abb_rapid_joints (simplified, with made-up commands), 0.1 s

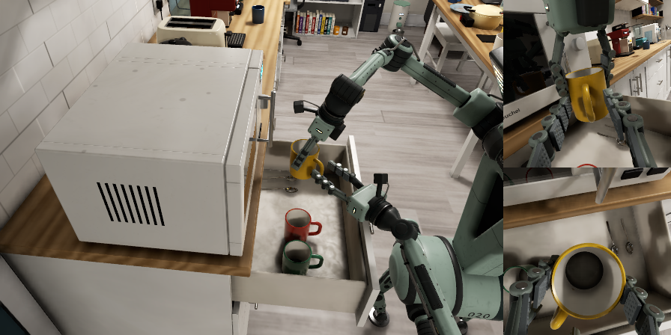R joints 115 24 -96 88 -87 94 86, 617 -77 981, 31 -14 -94, -40 -91 0, 74. L joints 47 48 -54 131 -163 29 49, 557 -14 984, 67 -74 0, -74 -67 0, 48. Torso joints 281. Camera 684 713 1631, 7 -74 -67, -99 -11 1
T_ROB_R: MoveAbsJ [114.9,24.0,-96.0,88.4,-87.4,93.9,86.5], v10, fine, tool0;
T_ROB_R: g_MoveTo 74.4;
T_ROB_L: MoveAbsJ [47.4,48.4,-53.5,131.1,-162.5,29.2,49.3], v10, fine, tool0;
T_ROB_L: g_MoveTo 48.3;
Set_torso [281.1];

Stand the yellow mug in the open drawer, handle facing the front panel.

T_ROB_R: MoveAbsJ [114.8,24.2,-96.1,88.8,-87.4,93.9,86.6], v20, fine, tool0;
T_ROB_R: g_MoveTo 64.5;
T_ROB_L: MoveAbsJ [43.9,50.7,-49.8,133.4,-160.0,28.8,46.7], v150, fine, tool0;
